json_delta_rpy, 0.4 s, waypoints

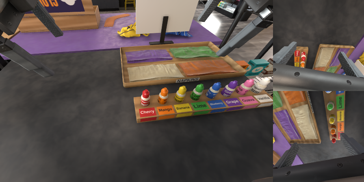R 373 -226 258, 29 19 -94, -96 0 -29, 106. L 374 138 242, 25 -19 -95, 97 0 26, 107. Base. Head -8 48. Camera 118 -11 367, 66 -9 -74, -14 -99 0

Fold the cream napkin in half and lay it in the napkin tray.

{"right": {"position": {"x": -22.6, "y": 4.0, "z": 10.9}, "rotation": {"roll": -0.8, "pitch": -0.8, "yaw": -0.2}, "grip": 1.00}, "left": {"position": {"x": -21.0, "y": 36.6, "z": 7.5}, "rotation": {"roll": 0.8, "pitch": -0.2, "yaw": 0.0}}, "head": {"pan": -0.1, "tilt": -0.1}}
